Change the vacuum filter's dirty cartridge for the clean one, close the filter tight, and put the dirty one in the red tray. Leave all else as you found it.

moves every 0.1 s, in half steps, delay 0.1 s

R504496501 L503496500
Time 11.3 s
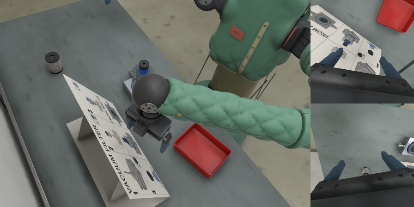C556 R457667485500600500580500439110e484633607 L509678337500600500580500439110e635641330

R511496491500508500500
R523498472500522500500
R542498449500540500500 L504498501
R557496430500556500500
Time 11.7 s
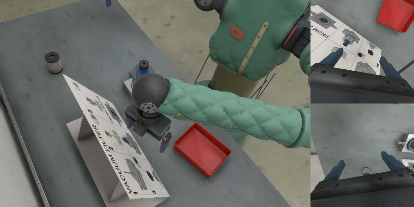C556 R460667479500600500570500428110e485624603 L509678337500600500580500439110e635641330

R568494415500566500500
R569496411499570501500
R568496413499570501500
R566496414497570500500
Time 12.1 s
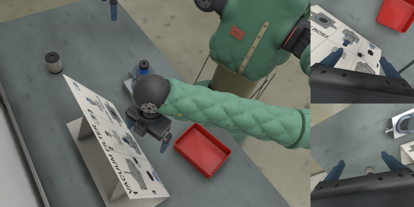C556 R474667461500600501527501404110e492598586 L509678337500600500580500439110e634641330

R566496414497568500500e527406391
R569496411497570500500e503440394
R568496413499570499500e475476400
R567498410499572499500e461496401
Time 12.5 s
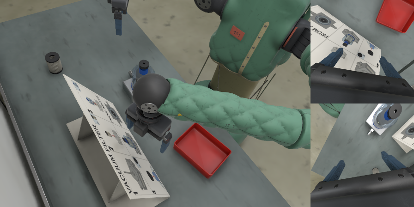C556 R486667445499600501484501401110e496585571 L509678337500600500580500439110e634641330

R565500413497570500500e462500399
R568502415497568500500e464504398
R566512417497568500500e461510395
R564528420499570499500e465512391
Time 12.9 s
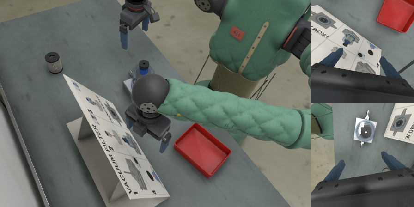C556 R500669425500600501434500425110e488583547 L509678337500600500580500439110e634641330

R550542437499562499500e484502406
R533548462499550499500e502490428
R515538484497532500500e504492455
R506518497499516501500e498498473
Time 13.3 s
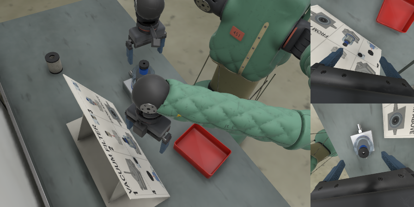C556 R507678416500600500412500453110e488582535 L509678337500600500580500439110e634641330

hold
R503498500500502500500
R503498500
R503498500
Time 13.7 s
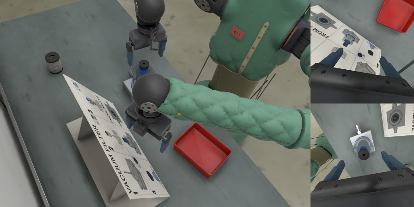C556 R507679416500600500411500455110e488581534 L509678337500600500580500439110e634641330

hold
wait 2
R504494501
R506494503
hold
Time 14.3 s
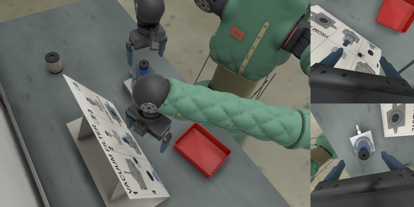C556 R507679416500600500411500455110e488581534 L509678337500600500580500439110e634641330

hold
R503496500
R503498500500500500460
R500510497500500500460
R496524496500500500460
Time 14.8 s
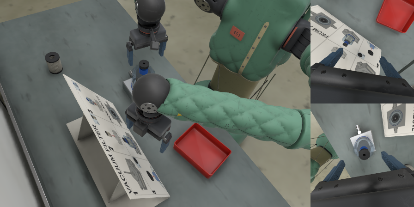C556 R507680416500600500411500455089e488581534 L509678337500600500580500439110e634641330

R496532496500500500471
R498530496
R501520499
R503510500
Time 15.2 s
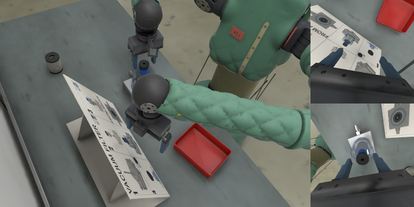C556 R506686415500600500411501455060e487582531 L509678337500600500580500439110e634641330

hold
hold
hold
R503500500
R503504500500500500460
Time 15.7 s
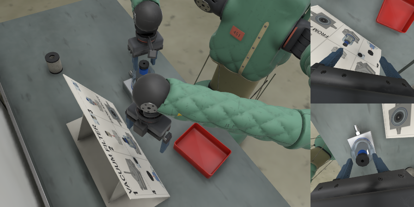C556 R506687415500600500411500455060e487583530 L509678337500600500580500439110e634641330

R503502500500500500460
R501498501500500500460
R501496501499500501461
R503496503500492500500
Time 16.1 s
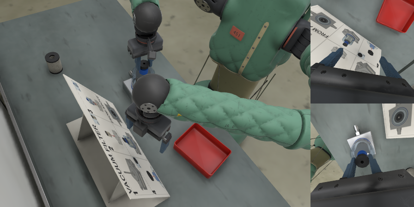C556 R506688415500600500411500455037e486583530 L509678337500600500580500439110e634641330

R504496501500454500500
R504496501499412501500e449554493
R504496501500386500500
R504496501500384500500
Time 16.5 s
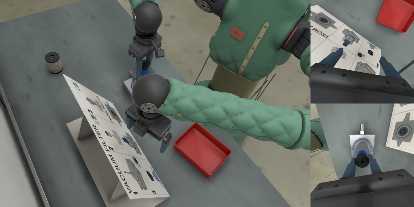C556 R506688415500600500436500423037e482588531 L509678337500600500580500439110e634640330

R504496501500382500500e450564492
R504496501500382500500
R504496501500382500500
R504496501500382500500e461556489
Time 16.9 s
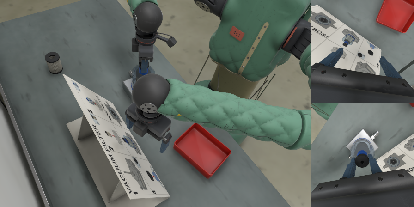C556 R506688414500600500525500403037e471601532 L509678337500600500580500439110e635641330

R504496501500384500500
R503496503501384499500e467550488
R503496503501382499500
R503496503500382500500e471548487
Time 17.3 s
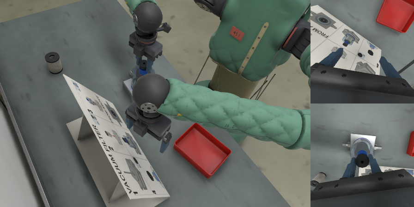C556 R506688414500600500583500444037e466609532 L509678337500600500580500439110e635641330

R503496503500380500500
R503496503500382500500e475546485
R503496503500382500500
R503496503500386500500e481538485
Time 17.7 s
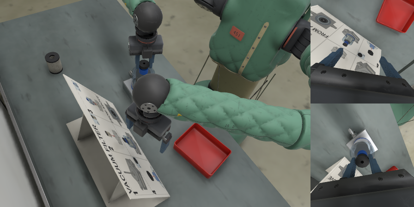C556 R506688414500600500594500535037e461619532 L509678337500600500580500439110e635640330

R503496503500382500500
R503496503500382500500e482538484
R503496503500382500500
R503496503500384500500e485536486
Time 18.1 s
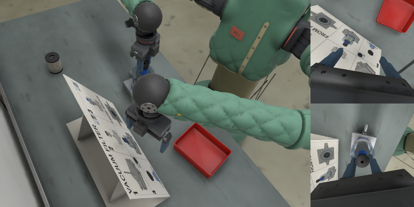C556 R506687414500600500537500593037e458625531 L509678337500600500580500439110e635640330

R503496503500382500500
R503496503500384500500e487534485
R503496503500382500500
R503496503500382500500e487532485
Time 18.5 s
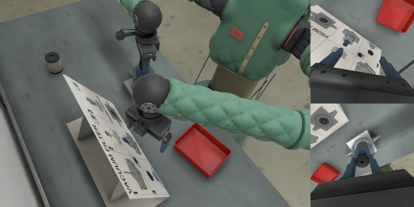C556 R506687414500600500466500594037e456629531 L509678337500600500580500439110e634641330

R503496503500382500500e487534485
R503496503500390500500
R503496503500430500500
R503496503500472500500
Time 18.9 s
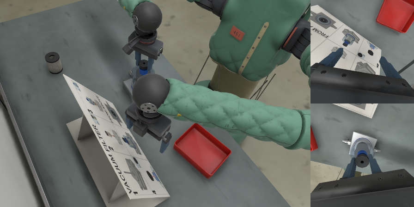C556 R506687415500600500408500539037e454634529 L509678337500600500580500439110e635640330

hold
hold
R503496503500500500513
hold
hold
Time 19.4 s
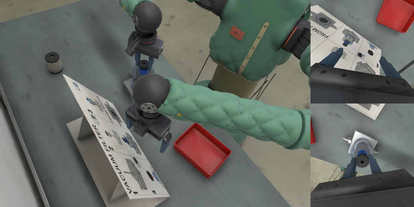C556 R506687415500600500407500536043e454634529 L509678337500600500580500439110e635640330

hold
R504496498500508500500e497510489
R504496498500548500500e500504489
R503496500500590500500
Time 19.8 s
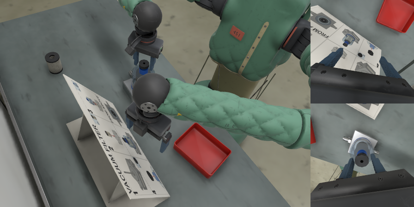C556 R506687415500600500407500538050e454635529 L509678337500600500580500439110e634641330

R503496500499612501500e508476497
R501496501501614501500e507480496
R503496500500616500500
R503496500500614500500e508478494
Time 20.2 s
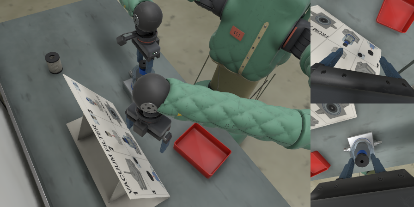C556 R506687415500600500456500590050e456631530 L509678337500600500580500439110e635641330

R503496500500616500500e508478494
R503496500500616500500e508480491
R503496500500618500500
R503494500500616500500e512474492
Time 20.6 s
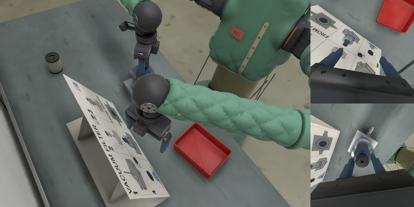C556 R506687415500600500546500589050e459623531 L509678337500600500580500439110e634641330

R503494500500614500500
R501496501501614501500e511474491
R503496500500616500500 L503496500
R503496500500616500500e514472491
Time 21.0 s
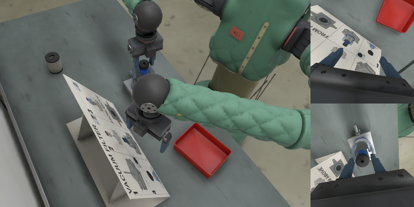C556 R506687415500600500597500526050e462616532 L509678337500600500580500439110e634640330

R504496501500616500500
R503496503500616500500e517470491
R503496500500616500500
R503496500500618500500e521466489
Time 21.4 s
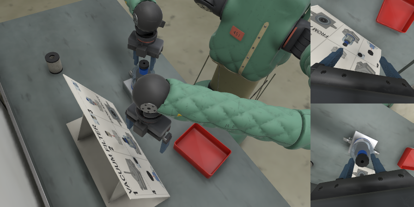C556 R506687415500600500589500454050e465611532 L509678337500600500580500439110e634641330

R503494500500614500500
R501496501500616500500e525462488
R503496500500614500500
R503496500500616500500e531456485
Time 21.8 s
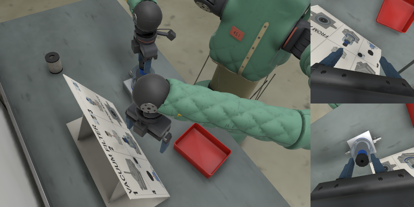C556 R506687414500600500515500401050e472600532 L509678337500600500580500439110e634641330

R503494500500616500500
R503496500500608500500e536454482
R504496501500568500500
R501496501500528503500
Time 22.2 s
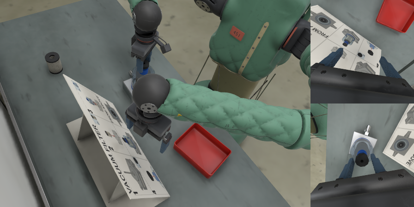C556 R506686414501600500447500415050e479592532 L509678337500600500580500439110e634641330

R501498501
R501498501500500500460
R503498500500500500460
R503496500500500500460
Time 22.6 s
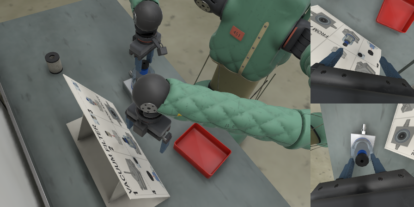C556 R506686415500600500437500423036e480589532 L509678337500600500580500439110e634641330

R503496500500500500490
R503496500500492500490
R503496500500454500490e473532488
R503496500500412500500
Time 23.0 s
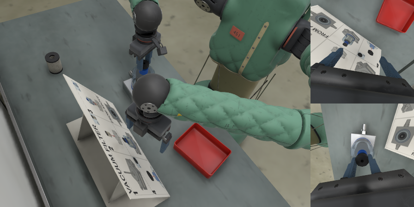C556 R506686415500600500441500420034e479591532 L509678337500600500580500439110e634641330

R503496500500386500500
R503496500500380500500e456558489
R503496500500384500500
R503496500500384500500e461556489
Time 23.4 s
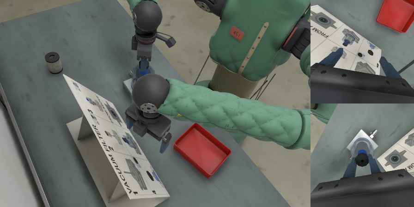C556 R506686414500600500506500400034e473599532 L509678337500600500580500439110e634641330

R503496500500384500500
R504496501500384500500e468550487
R504496501500384500500
R504496501500384500500e473544485
